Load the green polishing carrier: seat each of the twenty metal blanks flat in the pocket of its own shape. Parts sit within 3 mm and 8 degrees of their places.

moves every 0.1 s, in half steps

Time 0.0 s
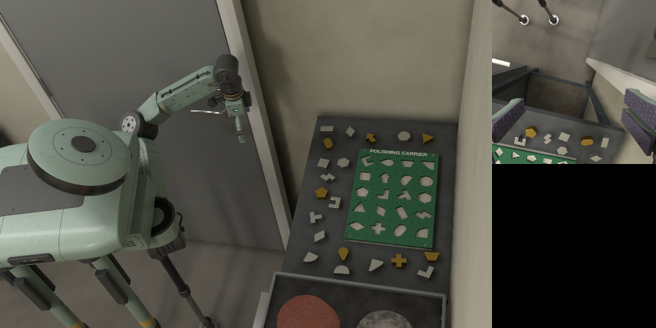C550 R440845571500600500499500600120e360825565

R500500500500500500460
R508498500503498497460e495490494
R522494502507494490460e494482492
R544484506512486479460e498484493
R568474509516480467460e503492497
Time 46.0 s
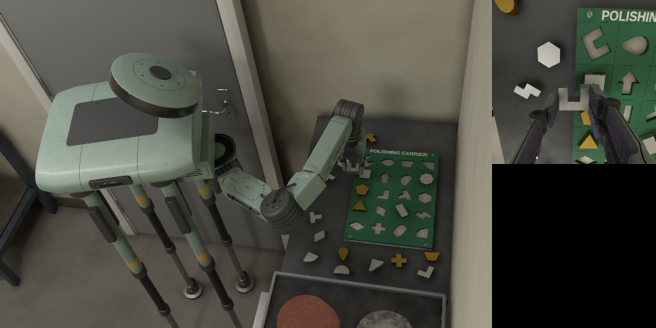C550 R524878546499600499596500472039e472824471

R527500535501570498500e536504527
R527500535501570498500e536504527
R527502535500568500500e536508527
R527508535500568500500e531500530
R527514537501570498500e528494533
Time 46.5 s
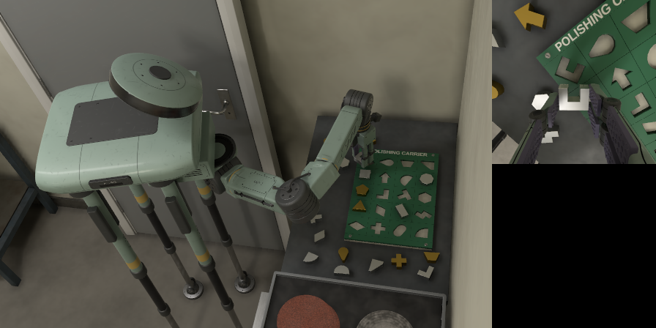C550 R531879556499600500559500419039e482825479

R525516534501566498500e530512525
R519516526501550498500e526520518
R513516518500532500500
R506508508500516500500
hold
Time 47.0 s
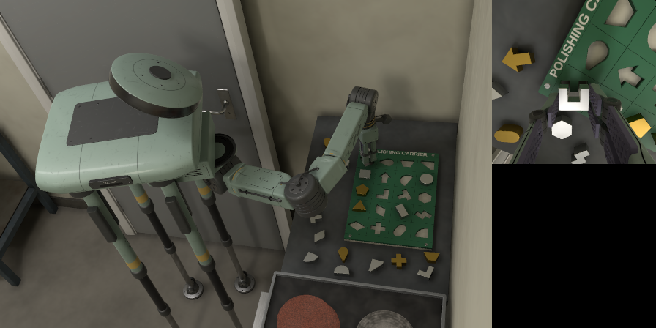C550 R535882561500600500528500404039e488827485

hold
R500500500
R500502500
R500508500
R500516500
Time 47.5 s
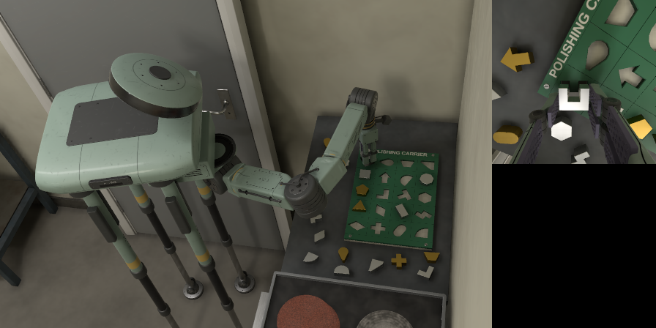C550 R535884561500600500528500404039e488827484

R500518500
R500516500
R500514500
R500512500
hold
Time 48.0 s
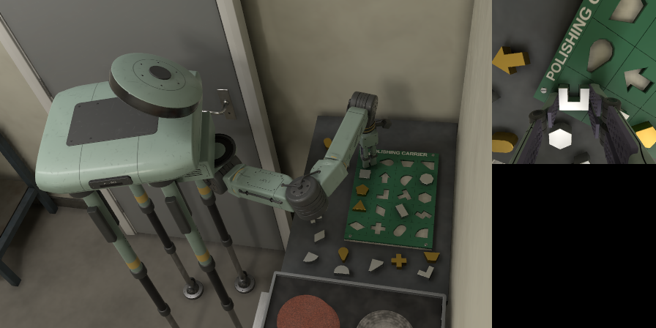C550 R535888561500600500528500404039e488829484

R500504500501500498510
R500502500501500498508
hold
hold
R500496500
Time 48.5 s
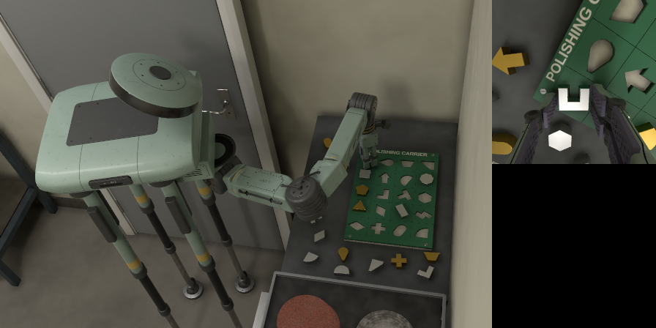C550 R535888561501600500528500404047e488829484

R500484500
R494470500
R463460500500502500500
R429464500
R414498502500502500500
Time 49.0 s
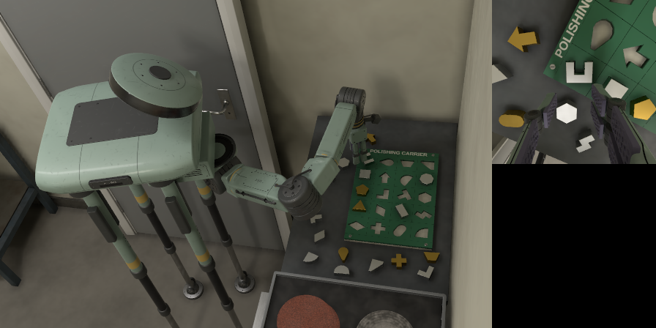C550 R525880561501600500527500404047e484825481

R418532503499502502500
R449532502
R481512501
hold
hold
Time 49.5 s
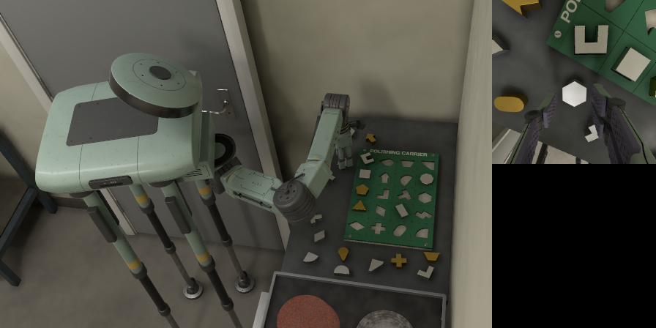C550 R516885561500600500527500404047e481825478

R500512500
R500520500
R500520500
R498516499
R500512500
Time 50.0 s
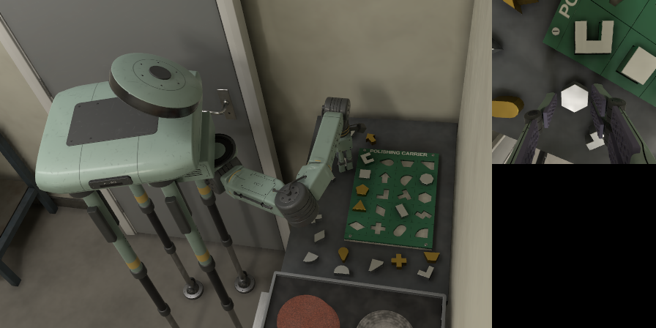C550 R515889561500600500527500404047e481827478

R500506500
R500502500
R500500500500502500485
hold
hold
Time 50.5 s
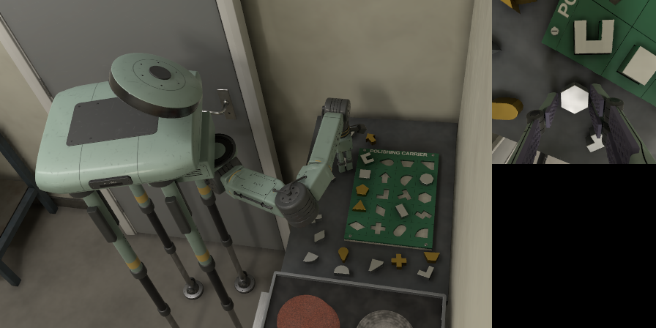C550 R515890561500600500526500403040e482827478

hold
hold
R500500500500500500494
R500498500
R500484500
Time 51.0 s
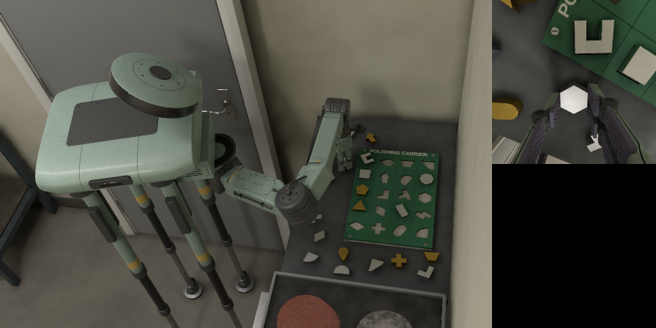C550 R515889561500600500526500403036e482827478

R502468499
R513458491
R527456479
R550462463
R569472447500498500500
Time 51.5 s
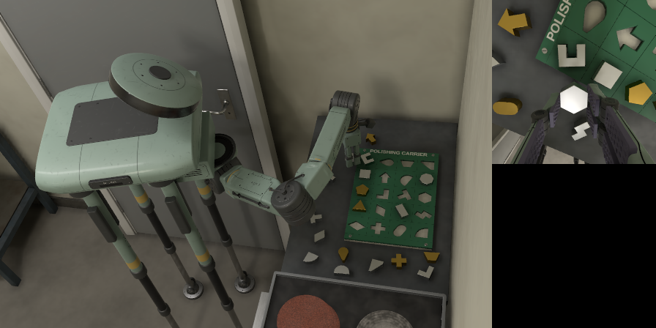C550 R524879556500600500526500403036e480824477

R577486443
R580494440
R577500441
R579500442
R579500444
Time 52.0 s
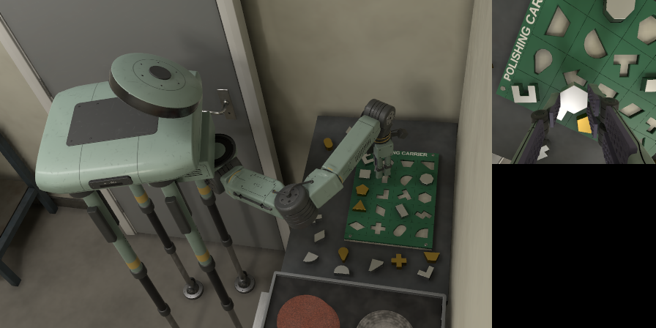C550 R546877540499600501527501404036e481827477

R579502444499498498500
R579506442
R579508442
R579514444
R576518445
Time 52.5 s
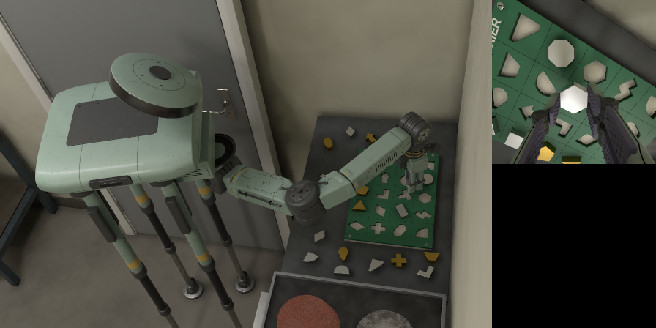C550 R567880524499600501528501404036e488831482

R558518456
R536516475499498498500
R518508489
hold
hold
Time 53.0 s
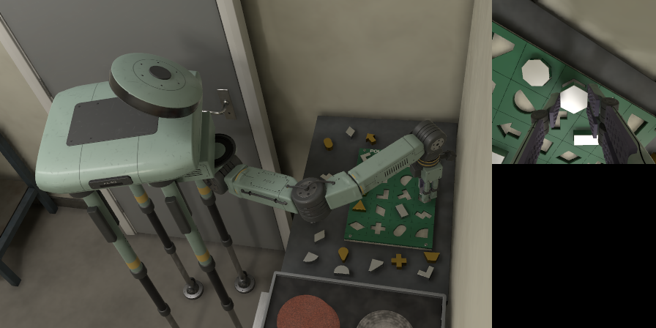C550 R574882519500600500528500404036e491834485

hold
R500510500500502500500
R500518500
R500520500
R500516500
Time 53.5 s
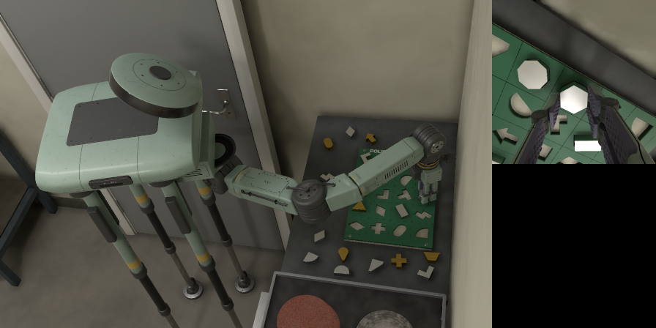C550 R574886519500600500528500404036e491835485

R500512500
R500510500
R500508500
R500504500500500500510
R500502500500500500508
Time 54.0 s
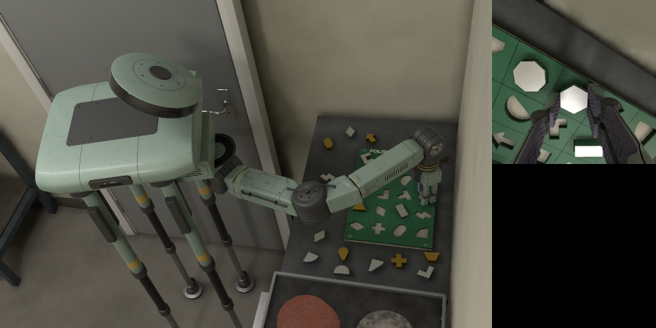C550 R574888519500600500528500404037e491837484

hold
R500500500
R500496500
R500484500
R499470498500500500507
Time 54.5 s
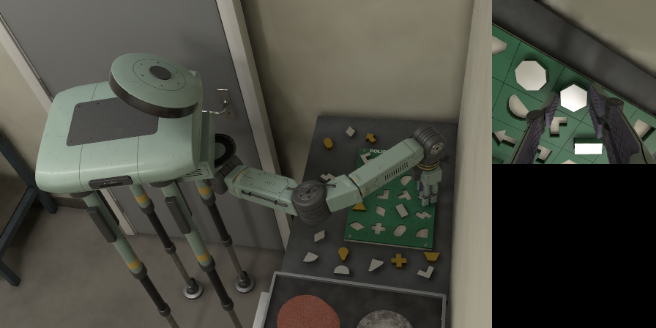C550 R574886519500600500528500404044e491836485

R498462485500494500500
R495464465500486500500
R493472438500474500500
R491480414500464500500
R489488401500460500500
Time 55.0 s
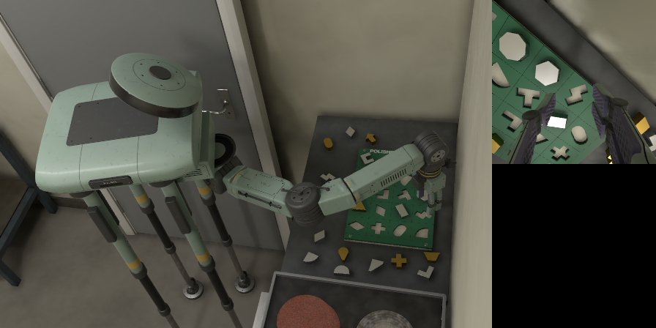C550 R573878503500600500548500412051e487833481

R489496401500460500500
R489504401500460500500
R489512401500460500500
R490522404498460499500
R491528408498460501500
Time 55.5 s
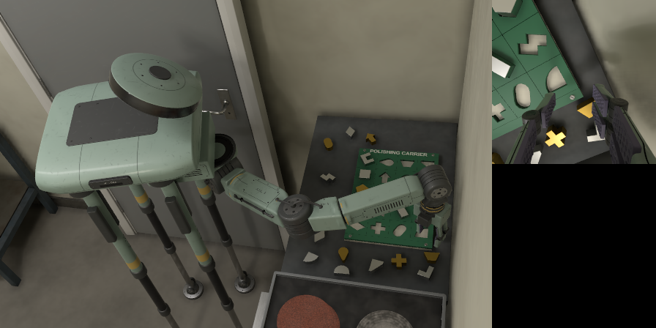C550 R570881476500600500577500437051e482836474

R491528429498470501500
R494526455500480500500
R498516479
hold
R500498500498500499500
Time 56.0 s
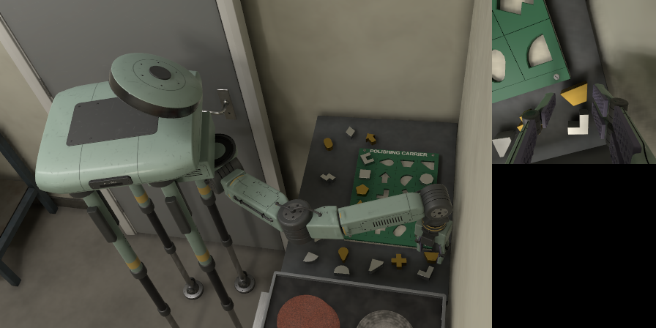C550 R569885468500600501585500447051e480839472

hold
R500502500
R500510500
R498518501
R498520501
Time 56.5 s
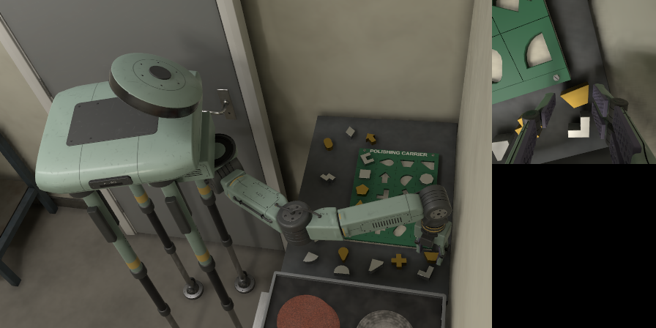C550 R569888468500600500585500447051e480840471

R500516500
R502510501500498500500
R502506501
R500504500
hold
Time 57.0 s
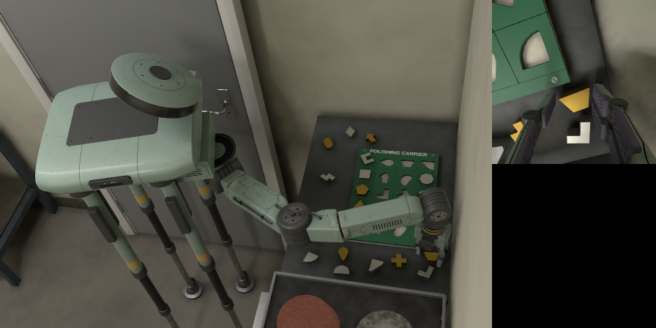C550 R569890468500600500585500448051e480841471

hold
R500500500500500500486
hold
hold
hold
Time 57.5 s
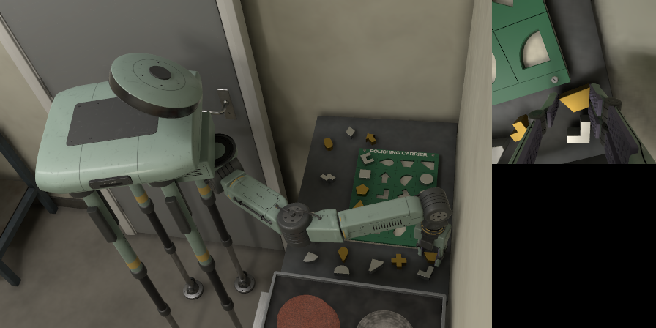C550 R569890468500600500585500448040e480841471

R499500502500500500493
hold
R500496500
R500482500
R501466502
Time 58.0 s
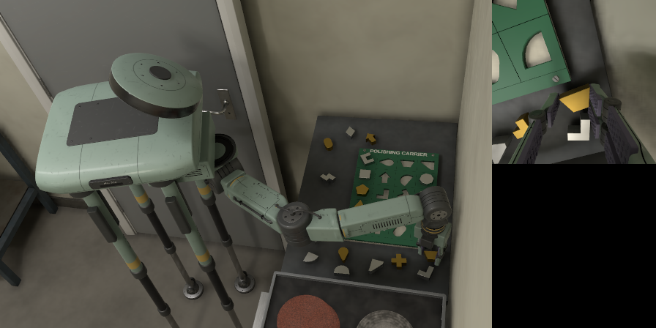C550 R569888468500600500585500448040e480840471

R499456516
R498454535500502500500
R498462564
R499474591500502500500
R498484601500504500500
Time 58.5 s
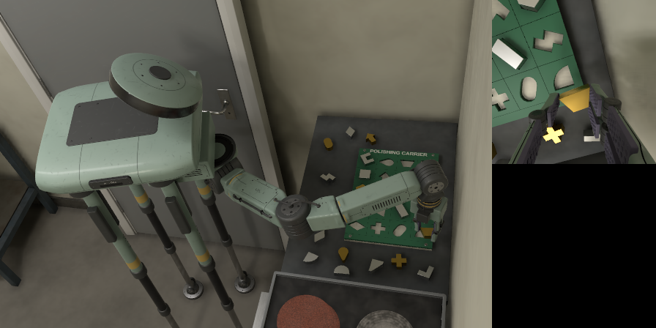C550 R569878484501600499584499446040e480835473

R497492603
R497498603502502501500
R498500601502502501500
R498498601502504501500e523504521
R498498601
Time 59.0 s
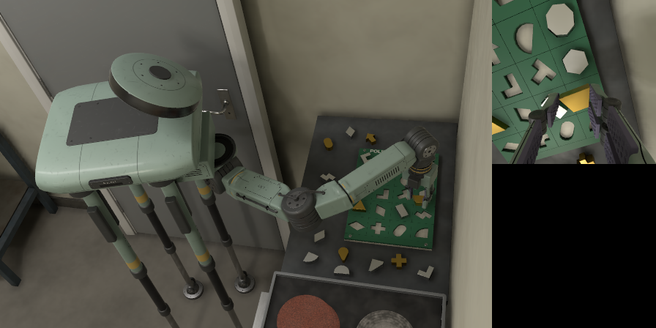C550 R568877512500600500583500444040e485833478

R498500601500502500500
R496500601500504500500
R497502603
R498506601502502501500
R498514601502502501500
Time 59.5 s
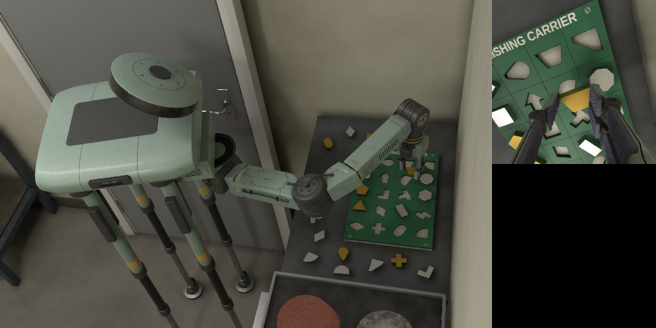C550 R566879540500600500581500442040e493833488

R496518599500502500500
R497516576500502500500
R499514546
R501508519
R500502506
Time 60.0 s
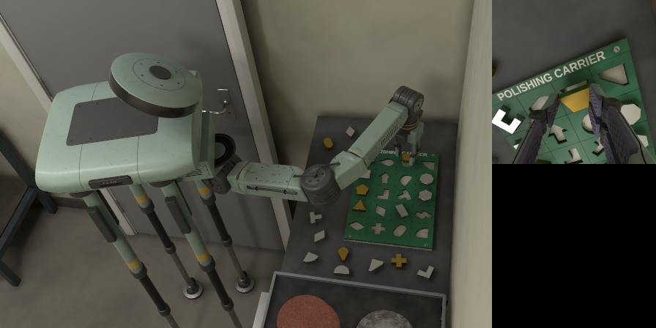C550 R566882555500600500581500441040e498834496

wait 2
R500500500
hold
R500504500
R499512498
R499518498
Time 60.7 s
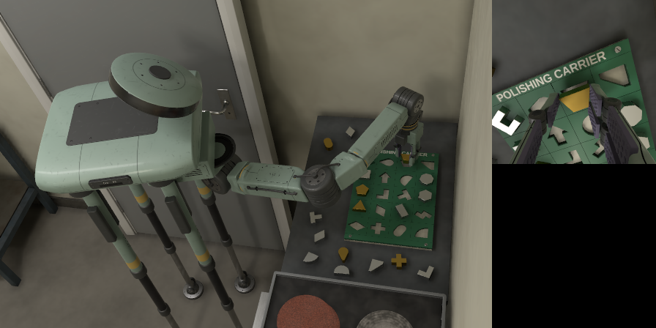C550 R566884555500600500581500441040e498835496

R501518498
R500514500
R500512500
R500508500
R500504500
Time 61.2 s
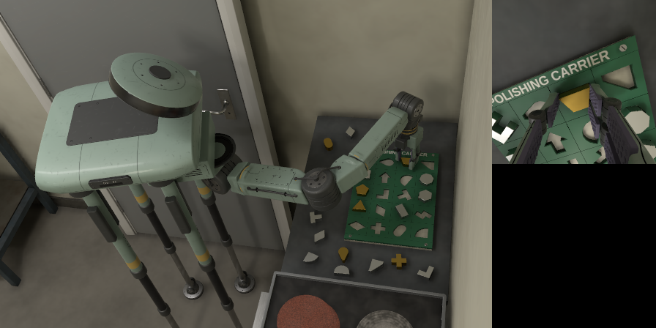C550 R566888554500600500581500441040e498836495

R500502500500500500510
R500502500500500500508
hold
hold
R500492500
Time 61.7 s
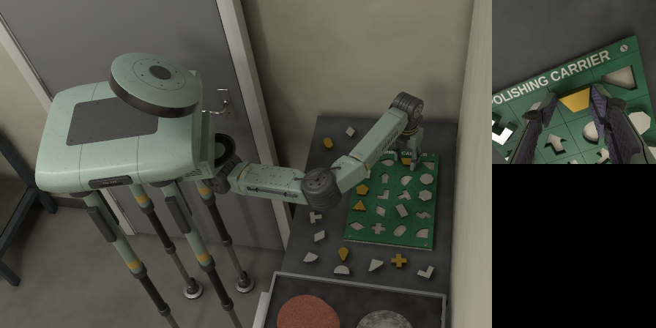C550 R566888554500600500581500441048e498837495

R500476500
R494464507500498500489
R485462516
R468466532
R450474550
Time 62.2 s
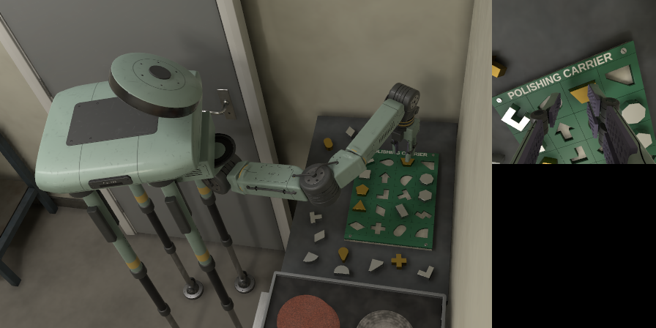C550 R562880558500600500581500441037e498832496

R439484561500498500500
R437492565
R438498563500498500500
R436498565
R436502565501496502500
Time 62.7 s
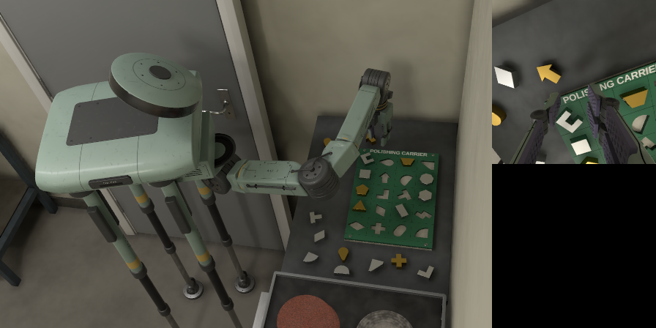C550 R545878575501600500582499443037e498828499

R437508565501496502500
R436518565
R436526565500498500500
R445528555
R462526539
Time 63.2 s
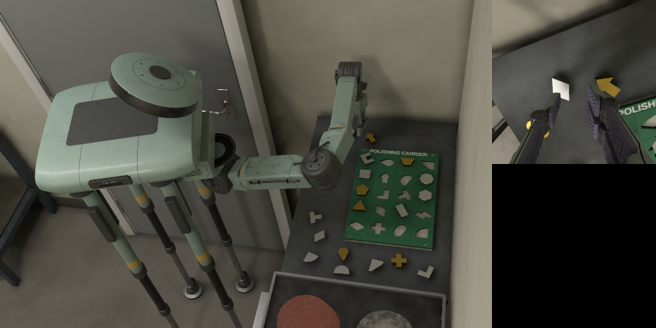C550 R527883592501600500583499445037e501828506

R479518521
R491510508
hold
hold
hold
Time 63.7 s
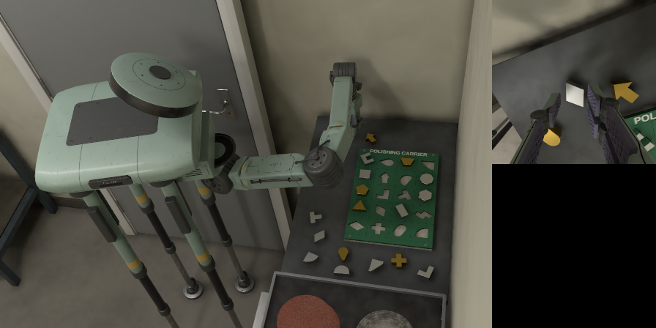C550 R525885595500600500583500445037e502829507

R502508499
R502518499
R501520498500502500500
R500516500
R500512500
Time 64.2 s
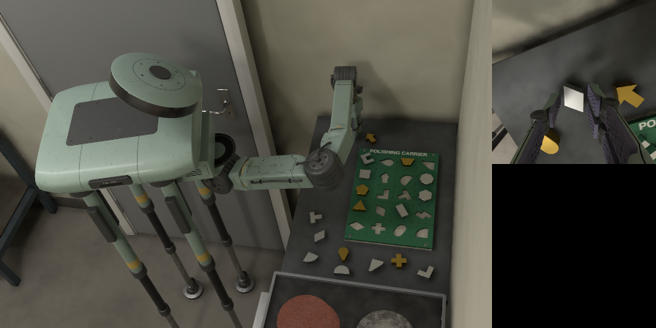C550 R525889595500600500583500444037e502830507

R500508500
hold
hold
R500500500500500500485
hold
hold
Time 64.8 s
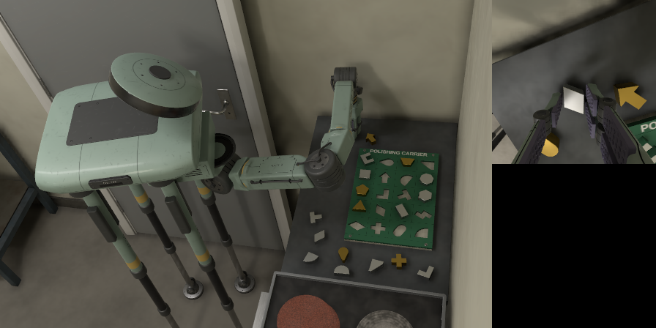C550 R525890594500600500583500444028e502831507

hold
hold
hold
R500500500500500500493
R500500500500500500504
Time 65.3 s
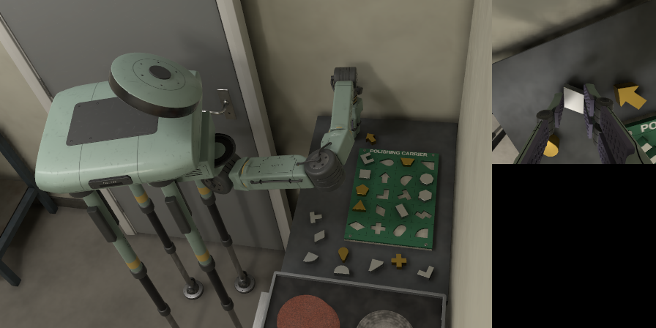C550 R525890594500600500583500444026e502831507

R500490500
R500476500
R500462492500498500500
R503454476
R508458452500496500500
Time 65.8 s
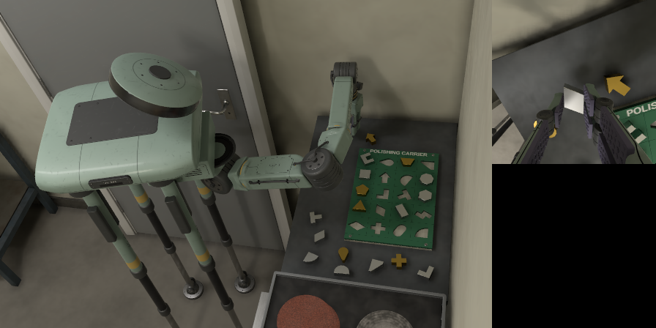C550 R526881591501600500584500445026e500827505

R513468425499492502500
R516480407499490502500
R516490401500490500500
R516496403500490500500
R516500403498490501500e460522436
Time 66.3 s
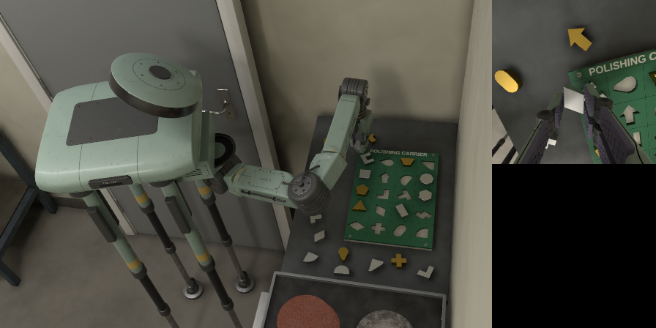C550 R530877565500600501588500453026e490829487

R515500404498490501500
R516500403498490499500
R516500401500492500500
R516500401500492500500
R516502403498490499500
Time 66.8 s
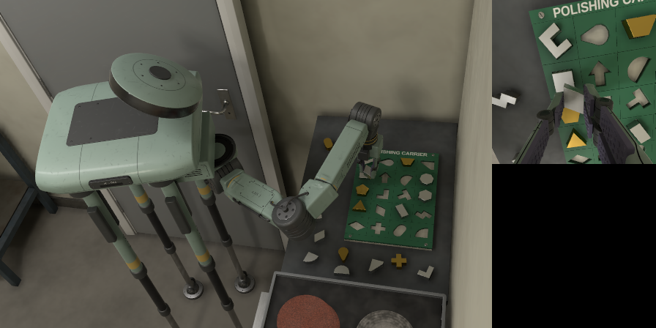C550 R535878538500600501592500461026e478834472

R517506405498490499500e451488467
R517510405500490500500e451486469
R516514403500490500500
R514518417498492499500
R509518440498494499500
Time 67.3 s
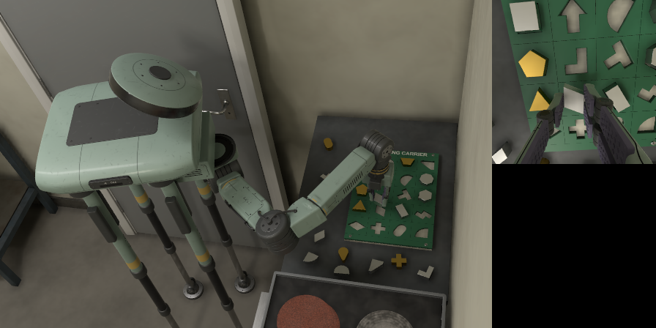C550 R539881514500600501595500469026e467835463

R506514466
hold
hold
R499498502
hold
hold
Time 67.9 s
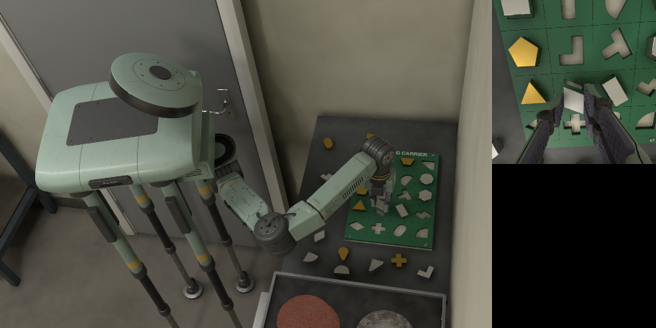C550 R540882511500600500595500470026e465836462

R500508500
R500518500
R500520500
R500516500
R500512500
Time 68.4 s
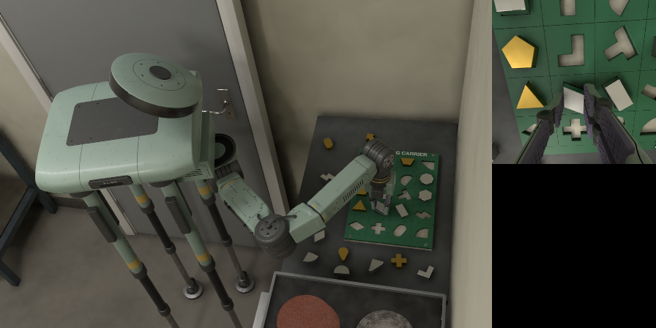C550 R540886511500600500595500470026e465838461

R500510500
R500508500
R498504499500500500510
R498502499500500500508
hold
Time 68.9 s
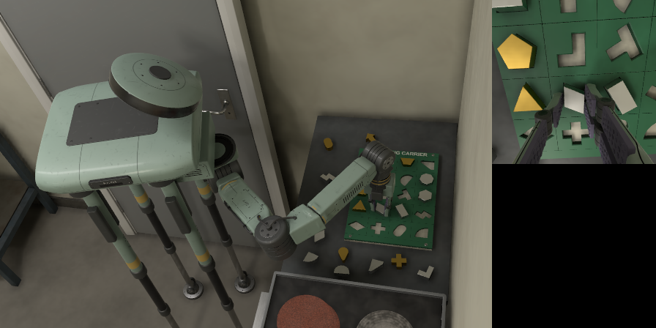C550 R540888511500600500595500470032e465839461

hold
R500498500
R500484500
R498470501500500500512
R485464500500498500500
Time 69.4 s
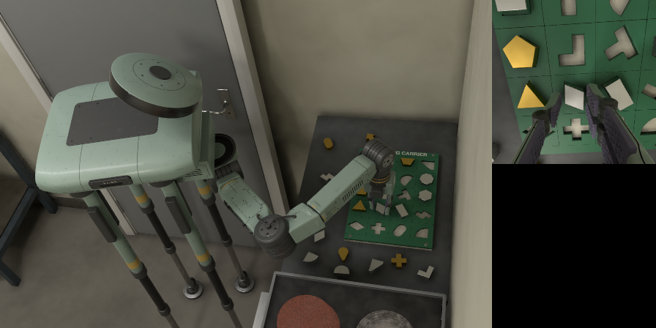C550 R539885511500600500595500470035e465837461

R467464499500494500500
R440470499500488500500
R416478501500484500500
R406488500500482500500e426486475
R402496499499480502500e417476478
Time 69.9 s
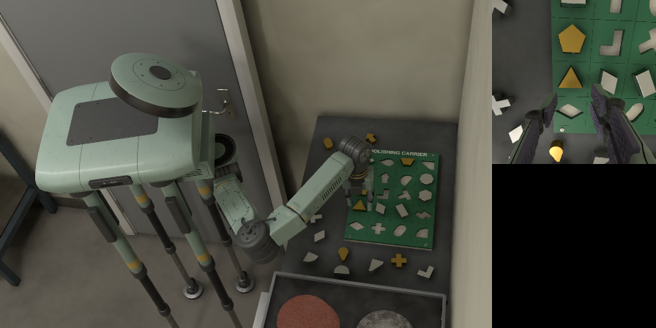C550 R522878511501600500598499481046e451834456

R402504499501480502500e418488481
R406512500501482502500
R406522500501482502500
R409528499501482502500
R429528500501486502500
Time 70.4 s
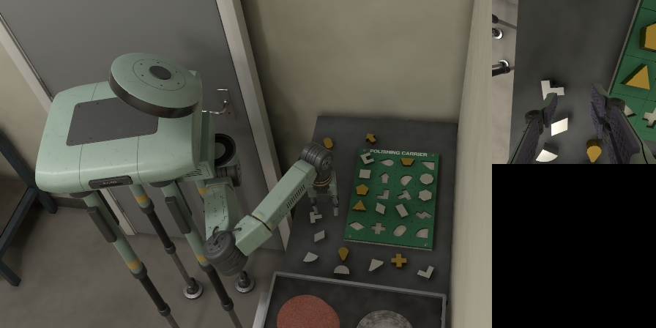C550 R496882510501600500600499499046e430837450

R454526501499492502500
R479516500499496502500
hold
R500500500
hold
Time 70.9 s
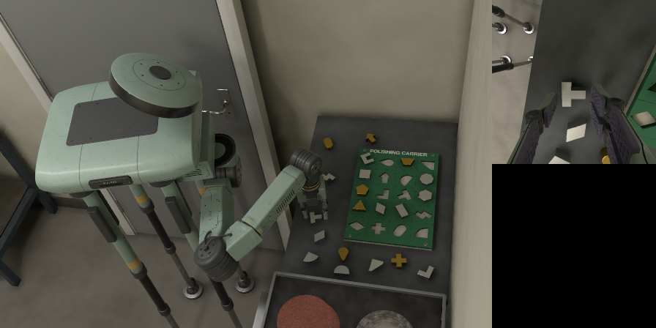C550 R490885510500600500600500503046e425839449

R500502500
R500510500
R500520500
R500520500500498500500
R500516500
